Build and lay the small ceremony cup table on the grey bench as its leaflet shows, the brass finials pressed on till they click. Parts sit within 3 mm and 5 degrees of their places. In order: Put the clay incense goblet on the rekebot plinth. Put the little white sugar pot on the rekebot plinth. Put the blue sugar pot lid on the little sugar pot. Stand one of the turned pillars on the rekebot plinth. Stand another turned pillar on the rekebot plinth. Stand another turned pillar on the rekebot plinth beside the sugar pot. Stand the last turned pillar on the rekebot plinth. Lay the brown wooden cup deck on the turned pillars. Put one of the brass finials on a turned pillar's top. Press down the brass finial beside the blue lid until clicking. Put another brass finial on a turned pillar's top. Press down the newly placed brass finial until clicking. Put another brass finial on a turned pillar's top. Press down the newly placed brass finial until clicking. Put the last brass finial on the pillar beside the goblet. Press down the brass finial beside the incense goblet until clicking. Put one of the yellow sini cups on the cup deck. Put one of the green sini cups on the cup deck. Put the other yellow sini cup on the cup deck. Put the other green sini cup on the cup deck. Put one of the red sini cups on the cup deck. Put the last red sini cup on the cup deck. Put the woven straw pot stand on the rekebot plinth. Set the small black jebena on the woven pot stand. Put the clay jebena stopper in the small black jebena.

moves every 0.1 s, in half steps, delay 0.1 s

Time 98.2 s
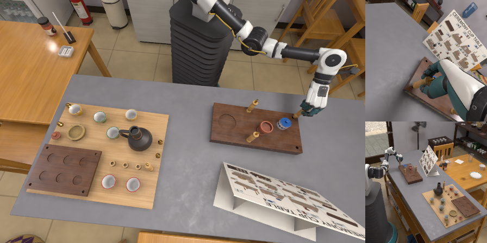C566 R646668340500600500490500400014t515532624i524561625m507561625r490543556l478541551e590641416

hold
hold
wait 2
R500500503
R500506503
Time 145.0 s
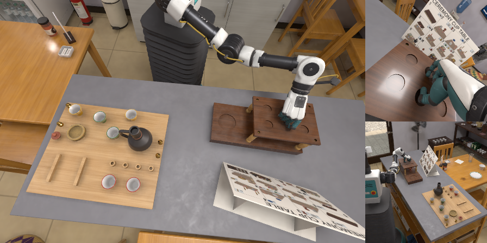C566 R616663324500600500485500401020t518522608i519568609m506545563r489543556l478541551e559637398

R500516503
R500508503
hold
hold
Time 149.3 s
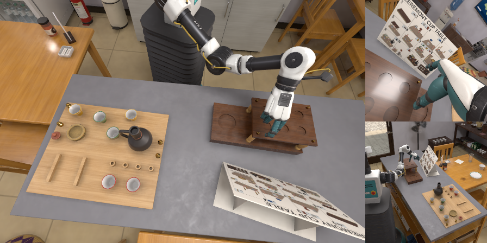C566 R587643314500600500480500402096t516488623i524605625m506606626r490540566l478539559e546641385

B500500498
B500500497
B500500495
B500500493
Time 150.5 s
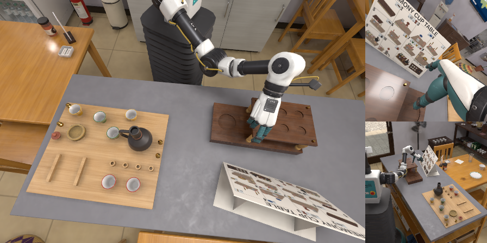C566 R574643308500600500473500404096t516488623i524605625m506606626r490540566l478539559e539641382

B500500482
B500500482
B500500482
B500500482
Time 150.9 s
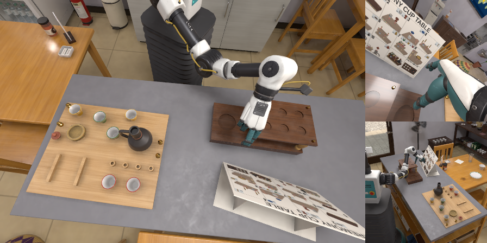C566 R564643305500600500467500406096t516488623i524605625m506606626r490540566l478539559e533641381

B500500482
B500500482
B500500483
B500500484
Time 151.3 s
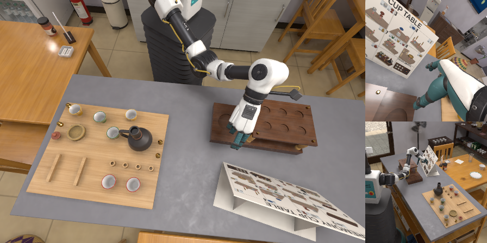C566 R555643302500600500462500407096t516488623i524605625m506606626r490540566l478539559e528641380

B500500484
B500500485
B500500486
B500500487
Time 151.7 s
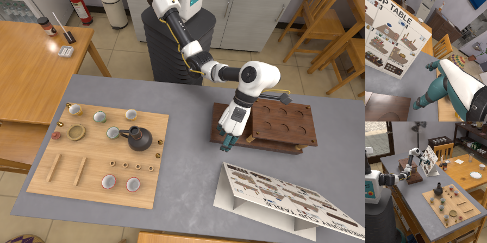C566 R548643300500600500459500409096t516488623i524605625m506606626r490540566l478539559e524641379

B500500488
B500500490
B500500492
B500500494
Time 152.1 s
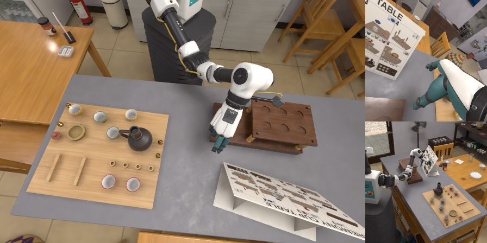C566 R541643299500600500455500411096t516488623i524605625m506606626r490540566l478539559e521641378

B500500495
hold
hold
B500500499
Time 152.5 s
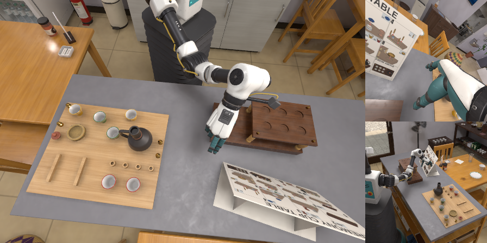C566 R540643299500600500455500411096t516488623i524605625m506606626r490540566l478539559e520641378

hold
B500500499
B500500498
B500500497
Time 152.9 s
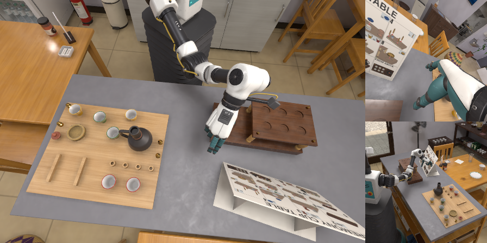C566 R539643299500600500454500411096t516488623i524605625m506606626r490540566l478539559e519641378

B500500497
B500500496
B500500495
B500500495
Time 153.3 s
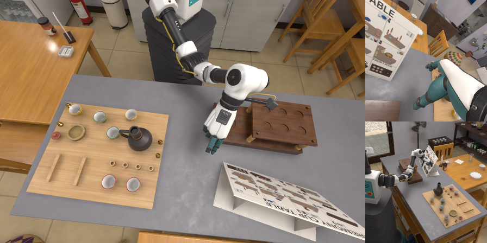C566 R537643298500600500453500412096t516488623i524605625m506606626r490540566l478539559e518641378

B500500495
B500500494
B500500493
B500500493
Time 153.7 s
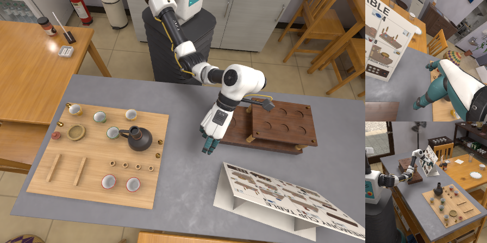C566 R534643298500600500452500412096t516488623i524605625m506606626r490540566l478539559e517641378

B500500493
B500500493
B500500492
B500500491
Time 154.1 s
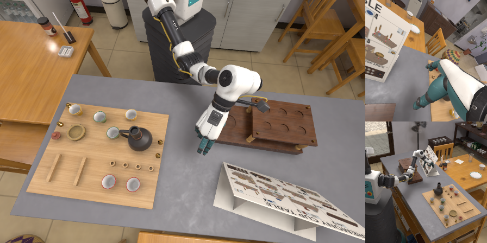C566 R530643297500600500450500414096t516488623i524605625m506606626r490540566l478539559e514641378

B500500491
B500500492
B500500491
B500500491
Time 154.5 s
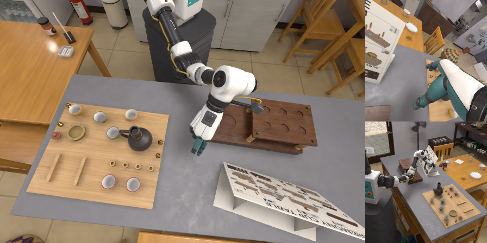C566 R525643297500600500447500415096t516488623i524605625m506606626r490540566l478539559e512641378

B500500491
B499500491
B499500490
B500500490
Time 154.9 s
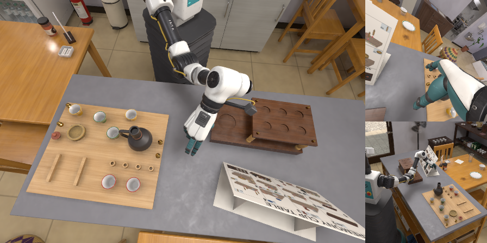C566 R520643297500600500445500416096t516488623i524605625m506606626r490540566l478539559e509641378

B500500491
B500500491
B500500491
B500500491
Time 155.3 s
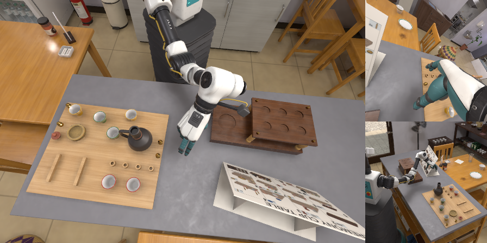C566 R516643296500600500443500418096t516488623i524605625m506606626r490540566l478539559e506641378

B500500492
B500500492
B500500492
B500500492
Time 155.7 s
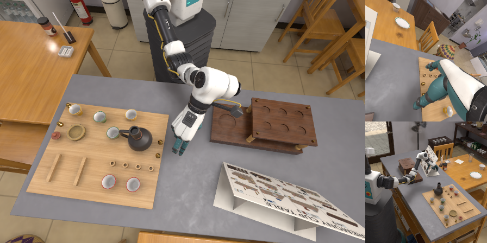C566 R510643296500600500441500419096t516488623i524605625m506606626r490540566l478539559e504641378

B500500493
B500500494
B500500494
B500500494
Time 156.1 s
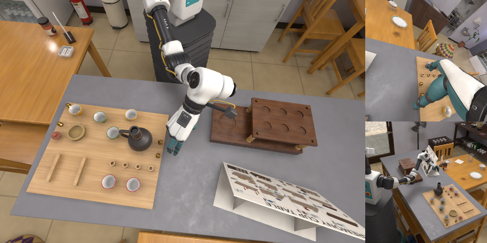C566 R507643296500600500440500420096t516488623i524605625m506606626r490540566l478539559e502641378

B500500495
B500500496
B500500496
B500500496
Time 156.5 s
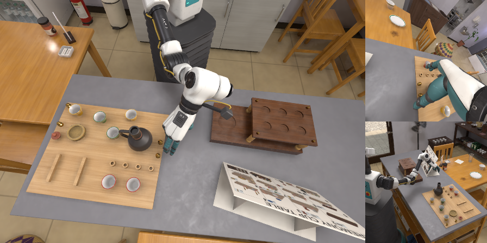C566 R504643296500600500438500421096t516488623i524605625m506606626r490540566l478539559e500641378

B500500497
B500500498
B500500498
hold
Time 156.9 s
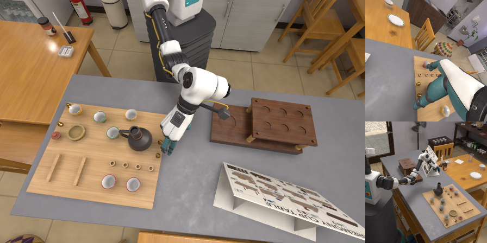C566 R503643296500600500438500422096t516488623i524605625m506606626r490540566l478539559e499641378

B500500499
B500500492
B500500478
B500500461
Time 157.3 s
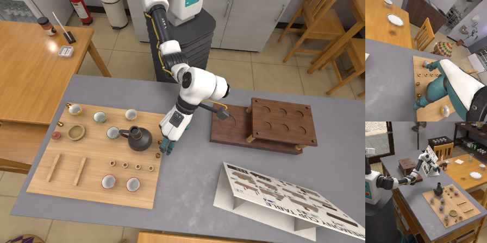C566 R500643296500600500436500423096t516488623i524605625m506606626r490540566l478539559e497641378

B500500447
B500500436
B500500431
B500500430
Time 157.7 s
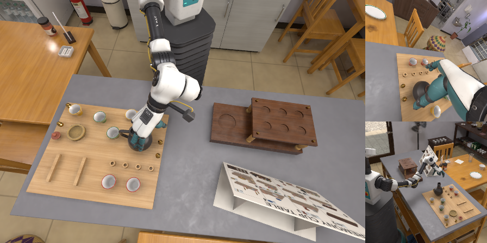C566 R471643300500600500425500434096t516488623i524605625m506606626r490540566l478539559e479641382

B500500435
B500500442
B499500457
B499500473
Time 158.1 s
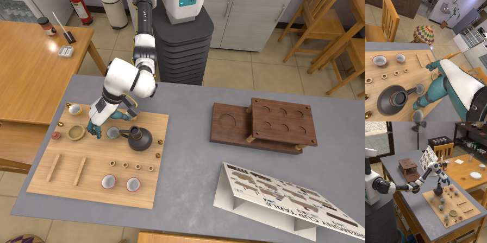C566 R437643310500600500414500450096t516488623i524605625m506606626r490540566l478539559e463641388

hold
hold
hold
hold
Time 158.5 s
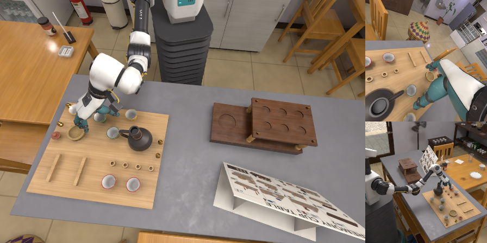C566 R434643312500600500413500451096t516488623i524605625m506606626r490540566l478539559e462641389

hold
hold
R481502508t499508502i500491501m500492500
R457510514500502500500t499511502i500488501m500489500
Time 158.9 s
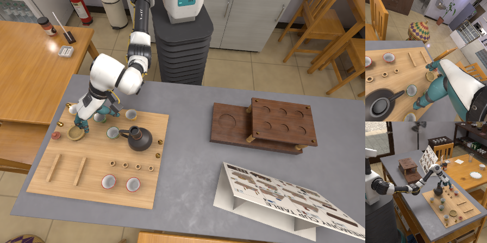C566 R433643312500600500413500451096t515490624i524603625m506604626r490540566l478539559e461641389

R427522521t500514501i500488500m500489500
R409528527500504500500t500510500i500490500m500489500
R397532529t500508499i500489500m500489500
R395534529500504500500t500509500i500489500m500489500
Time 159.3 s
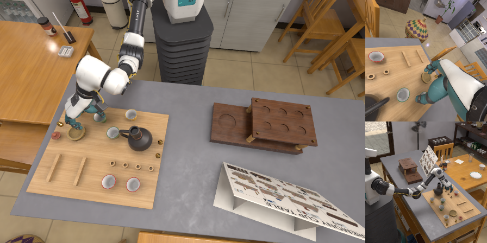C566 R416649316500600500412500453068t515505625i524586626m506588626r490540566l478539559e447646394

R397538529t500510500i500489500m500488500
R397540529500504500500t500511500i500488500m500488500
R400544529498504501500t500509500i500495500m500489500
R400546529498504501500t500509500i500495500m500494500
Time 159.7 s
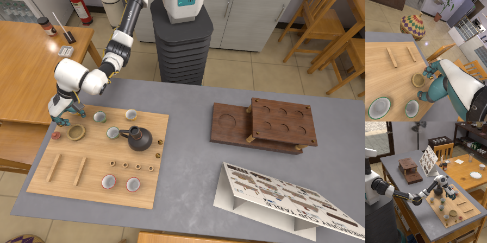C566 R396657321500600500411500455041t515517625i524573626m506573626r490540566l478539559e431648402

R402552528t500502499i500496499m500497499
R403554527500504500500t501511497i499491498m500493497r500500498l501500498
R406558527t500503499i500498499m500498499r501500500l501500500
R406558527500504500500t500509499i499497500m500496499r500500498l501500499
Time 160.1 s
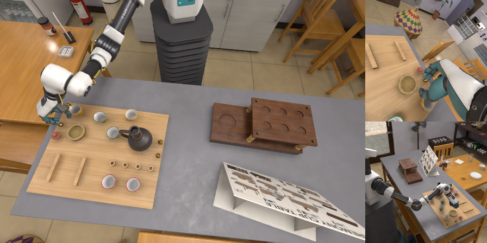C566 R377669326500600500410501457026t516526623i523566624m506567624r490540565l479539558e418648410

R409556527498504501500t500498501i500502501m500502501r500500501l500500501
R416554524t500497501i500503501m500503501
R441548519498502501500
R469540512
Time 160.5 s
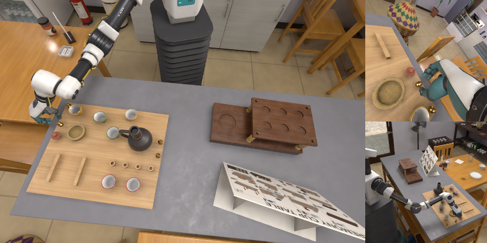C566 R360680330501600500409501459030t515524624i523569625m506570625r490540566l479539559e412647415

R489522506
hold
hold
hold
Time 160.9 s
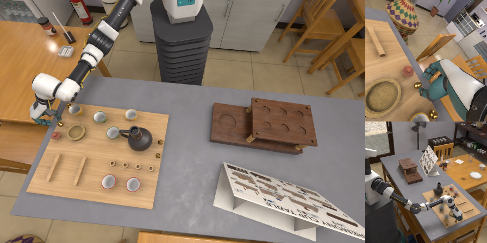C566 R359684330500600500409500459031t515524624i523570625m506570625r490540566l479539559e412647416

R504510505
R505526503
R504538505
R504536505
R504532505
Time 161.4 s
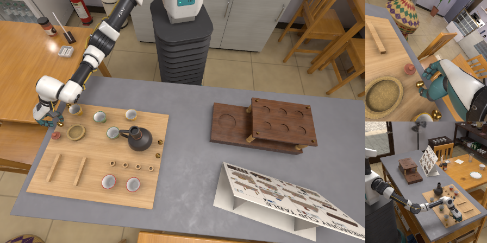C566 R359689330500600500409500459031t515524624i523570625m506570625r490540566l479539559e413650416

R504522502
R501510502
hold
R503496503
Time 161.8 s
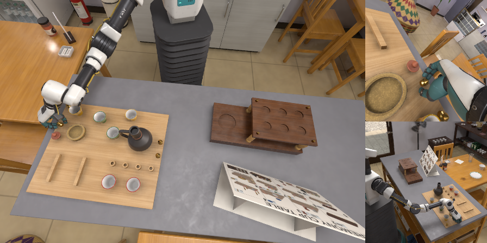C566 R359694330500600500409500459031t515524624i523570625m506570625r490540566l479539559e415651416

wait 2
Rt500505500i500495500m500496500
hold
Ri500495500m500496500
Rt500503500i500495500m500496500
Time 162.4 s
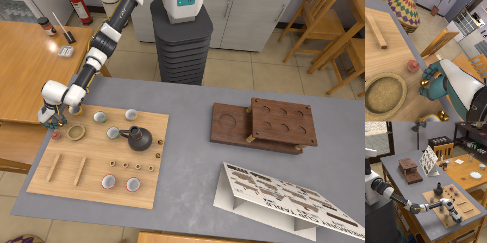C566 R359694330500600500409500459023t515528624i523566625m506567625r490540566l479539559e415651416

Rt500503500i500495500m500496500
Rt499503500i500495500m500496500
Rt499503500i500494500m500495500
Rt500499500i500499500m500495500
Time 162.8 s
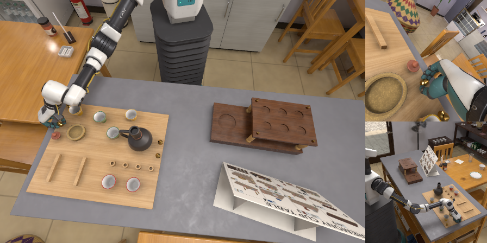C566 R359694330500600500409500459017t515530624i524561626m506562625r490540566l479539559e415651416

Rt501507498i499496498m500498499
Rt502516495i499493497m500495497r500500497l500500498
Rt502517495l501500497
Rt502515496r500500497
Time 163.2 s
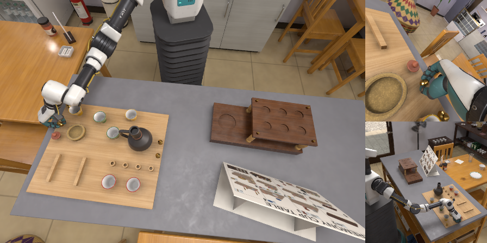C566 R359694330500600500409500459014t515531624i524559625m507561625r490540564l479539557e415651416

Ri498492498m499494498r500500497l501501498
Rm499493497l501501498
R507486502t502515495i498491497r500500497l500500498
R517468502500498500500r500500497l500500498
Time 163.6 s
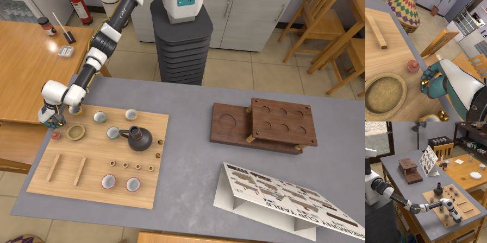C566 R359694330500600500409500459014t515532624i524560626m506561625r490540561l479540555e414651416

R539448497500492500500t502516495l500500498
R565436491500486500500m500493497r500501497l500501498
R588432485500482500500l500501498
R597430483500480500500t502519494i498490496m500492496
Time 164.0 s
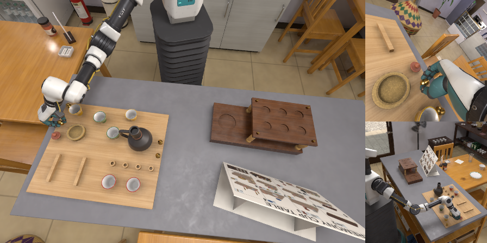C566 R370683328500600500412500452013t515532624i524559626m506561625r490541557l478541552e413651418

R600430484500480500500t502520493i498489496m500491496r500501499l500501499
R600428484500480500500
R601430482502480499500t503520493r500502499
R600432481502478499500
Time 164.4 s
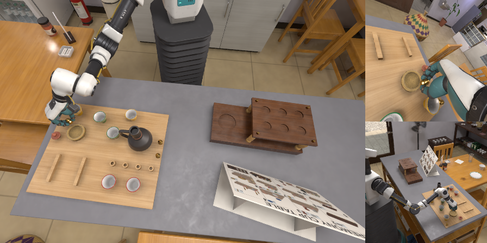C566 R387672325499600499419499442013t515532624i524559625m506561625r490542556l478542551e419653414

R603434481500478500500
R603438481500478500500
R606442481500478500500
R607446480502478499500
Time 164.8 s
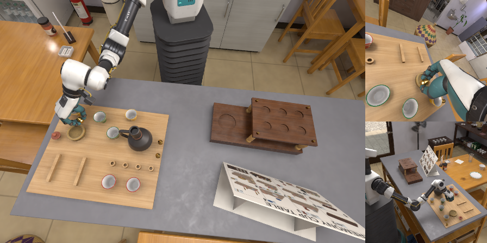C566 R407660321500600500428499431013t515532624i524559625m506561625r490543556l478542551e431654406

R609450482500478500500
R610452481500478500500
R613456481499478498500
R613460481499476498500
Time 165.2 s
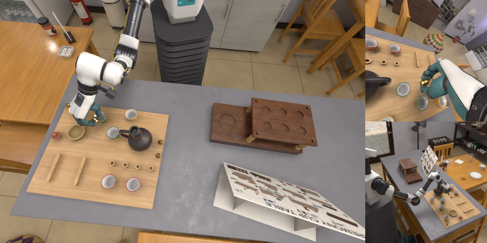C566 R428651317500600500439500421013t515532624i524559625m506561625r490543556l478542551e448653398

R613464481500476500500
R613468481500476500500
R613470481500478500500
R610472481500478500500
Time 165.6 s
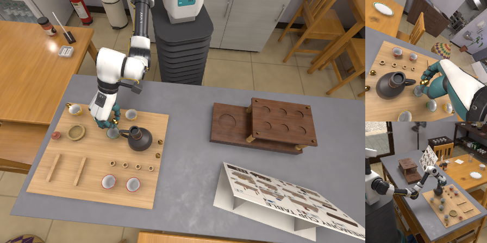C566 R450645313500600500453500412013t515532624i524559625m506561625r490543556l478542551e465649393

R597474483500480500500
R575478488500484500500
R549484494499490498500
hold
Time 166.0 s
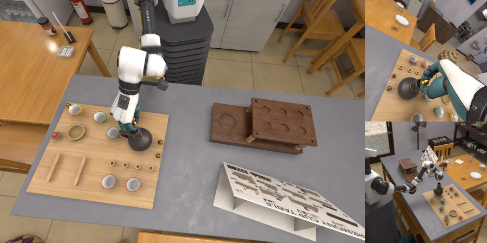C566 R467641309500600500464500407013t515532624i524559625m506561625r490543556l478542551e476645392

hold
hold
hold
R503496503
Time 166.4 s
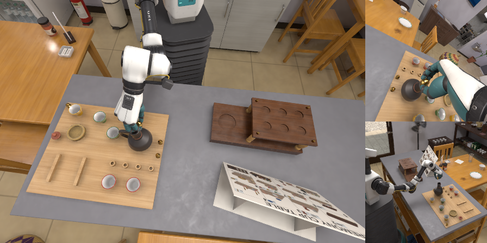C566 R468641309500600500465500407013t515532624i524559625m506561625r490543556l478542551e477645392

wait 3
B500500501
B500500502
B501501503
Rt504520493 B501501503
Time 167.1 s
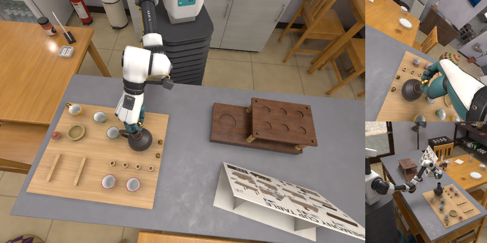C566 R469641309501600500465500406013t515532624i524559625m506561625r490543556l478542551e477645391

B501501504
B501501505
B501501505
B501501506
